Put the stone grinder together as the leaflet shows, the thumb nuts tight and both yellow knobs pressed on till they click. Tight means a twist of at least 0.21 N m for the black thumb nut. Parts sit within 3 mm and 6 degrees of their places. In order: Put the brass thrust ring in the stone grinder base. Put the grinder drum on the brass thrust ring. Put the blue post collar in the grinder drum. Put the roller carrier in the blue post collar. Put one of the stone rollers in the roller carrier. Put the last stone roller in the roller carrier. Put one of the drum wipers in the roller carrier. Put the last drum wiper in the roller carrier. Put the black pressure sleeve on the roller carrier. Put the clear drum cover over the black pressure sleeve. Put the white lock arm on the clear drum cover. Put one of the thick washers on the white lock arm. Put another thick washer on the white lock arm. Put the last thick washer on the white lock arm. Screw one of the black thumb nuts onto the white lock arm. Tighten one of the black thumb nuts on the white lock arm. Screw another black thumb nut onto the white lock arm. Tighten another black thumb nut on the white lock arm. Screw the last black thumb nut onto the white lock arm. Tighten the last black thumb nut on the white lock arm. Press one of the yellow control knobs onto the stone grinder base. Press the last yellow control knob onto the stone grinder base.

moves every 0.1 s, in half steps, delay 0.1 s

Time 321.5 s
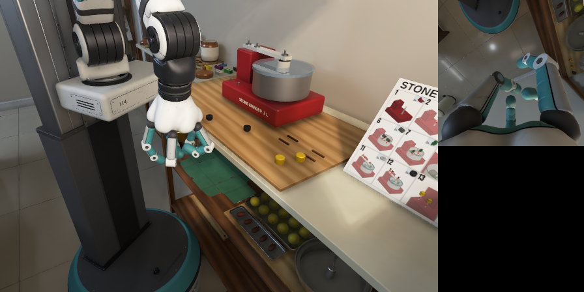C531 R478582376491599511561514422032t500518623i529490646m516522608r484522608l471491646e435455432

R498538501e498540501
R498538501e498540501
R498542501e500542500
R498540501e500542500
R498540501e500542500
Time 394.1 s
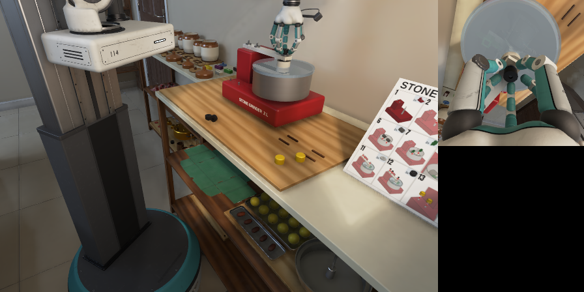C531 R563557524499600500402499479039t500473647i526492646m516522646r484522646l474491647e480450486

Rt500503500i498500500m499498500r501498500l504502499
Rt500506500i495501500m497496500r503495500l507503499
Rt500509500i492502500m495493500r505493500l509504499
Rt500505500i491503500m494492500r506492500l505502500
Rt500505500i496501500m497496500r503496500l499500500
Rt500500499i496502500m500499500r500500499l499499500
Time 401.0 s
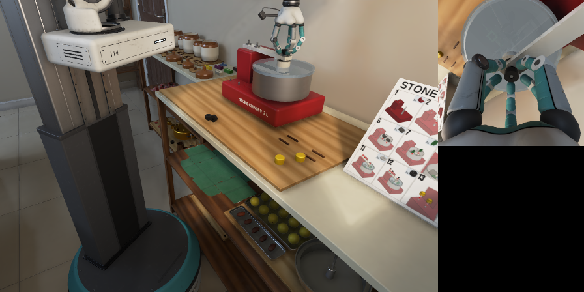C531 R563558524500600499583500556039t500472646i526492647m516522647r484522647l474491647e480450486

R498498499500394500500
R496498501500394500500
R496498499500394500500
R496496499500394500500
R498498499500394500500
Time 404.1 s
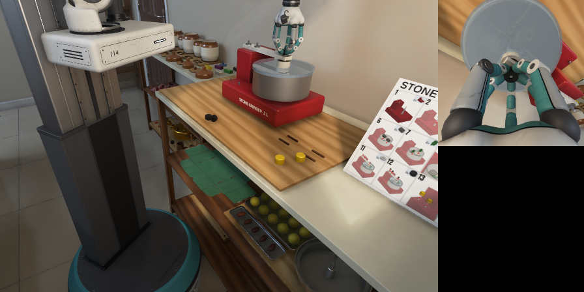C531 R563558524500600500486500599022t500482646i518494646m512515646r489516646l483494646e480450486

R498496499500608500500
R498496499500608500500
R498496499500606500500
R498496499500606500500
R498496499499606498500
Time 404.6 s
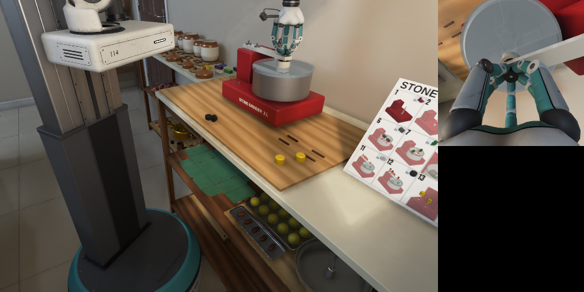C531 R563558524500600500575500566022t500482646i518494646m512515646r489516646l483494646e480450486

R498496499499602498500
R498494499500568500500
Ri480509487r510480487l521508487
Rt500510495i486508492m490488492r506484492l515506491
Rt500511494i484508490m489487491r507483490l517507490
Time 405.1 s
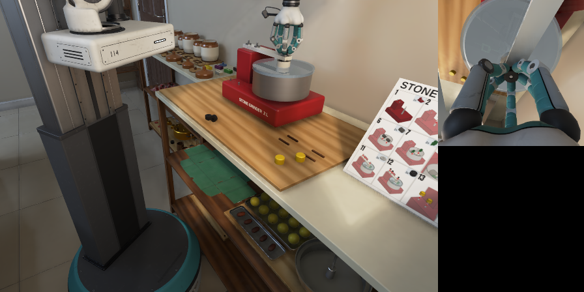C531 R563558524500600499600500502022t500482646i518493646m512515646r489516646l482494646e480450486

R497496497499504498500t500514492i481509488m487484488r509480487l520507487
R497496497500540500500i480509486m487483487r510479486l521508486
R499496498500582500500i480509487
R499496498500602500500
R497494497499608498500
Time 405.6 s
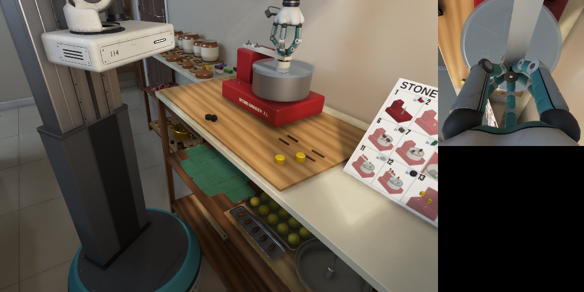C531 R563558524499600499596500473022t500482646i517494646m512515646r489515646l482494646e480450486

R497494497499608498500
R497494497500608500500
R497494497500582500500t500515492i481511487m486485488r509479487l521507487
R497494497500538500500
Ri481512487m485485488l522505487
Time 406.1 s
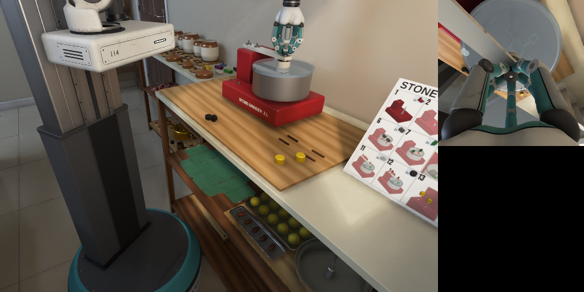C531 R563558524499600500537500407022t500482646i517492646m513514646r490516646l482495646e480450486

hold
R497494497499502498500
R497494497499530498500t500515491i481513487r507478487
R497494497500572500500
R497494497500600500500
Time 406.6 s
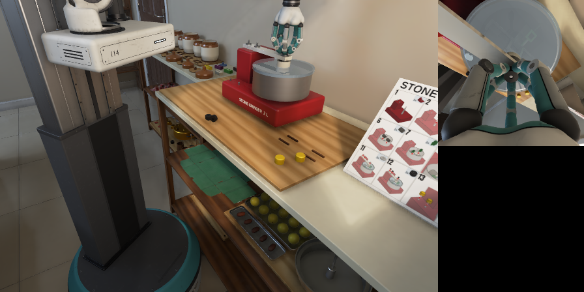C531 R563558524500600500526500403022t500482646i517493646m512514646r490516646l482494646e480450486

R497494497500608500500
R497494497500588500500i481513487m484486488l522504487
R497494497500548500500r506477487l523502487
Ri482514487m482488488r505476486l523501487
Rl524499486
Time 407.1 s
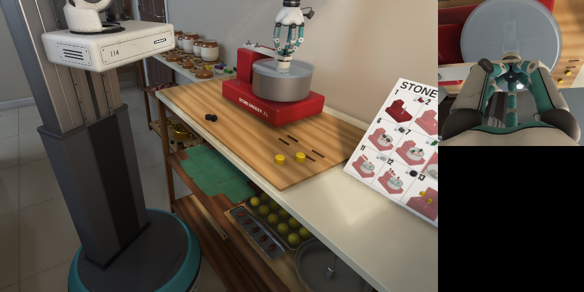C531 R563558524499600501454500411022t500481646i517493646m514513646r491517646l482497646e480450486

Rm482490489r504475486
Rt500509495i490507494m491493494r504487493l514500493
Rt500501500i499500500m499499500r500499500l501500500
Rt500499500i500499500m500501500r500501500l499500500
Ri501500500m500501500r499500500
Rt500500499m500501499r499500499l500499499
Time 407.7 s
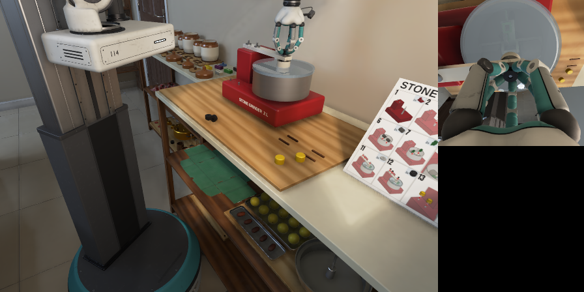C531 R563558524499600501453500412025t500479647i518492647m514513646r490519647l479496647e480450485

Rt500500499i501501499m501501499
Rt500496499i504500499m502504500r497503500l497498499
Rt500492500i509498500m503508501r494505501l492496500
Ri508498500m502508501r494505500l493496500
Rt500496500r496503500l496497500
Rr498501500
Rm500502500
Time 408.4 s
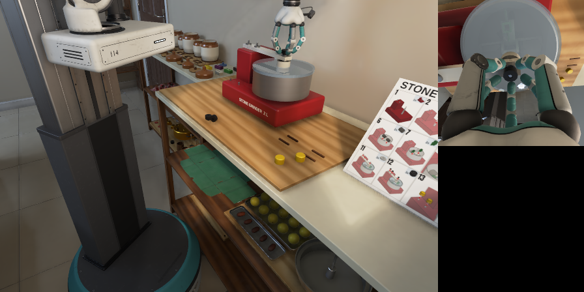C531 R563558524499600500452500412041t500471646i527490646m517522646r484524646l472492646e480450485

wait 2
R496480499
R493462498
R486454494
R476462490
R465482487
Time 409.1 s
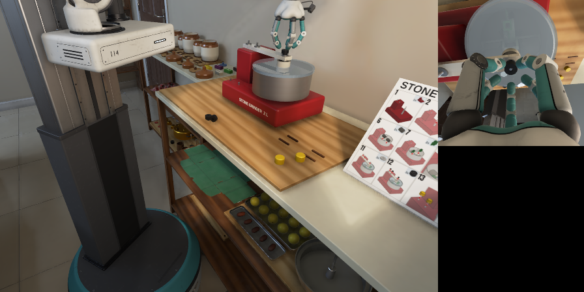C531 R562552524499600501452500412042t500471646i528490646m517524646r483523646l472491646e477447484

R458500485
R465508487
R476510490
R486506496
hold
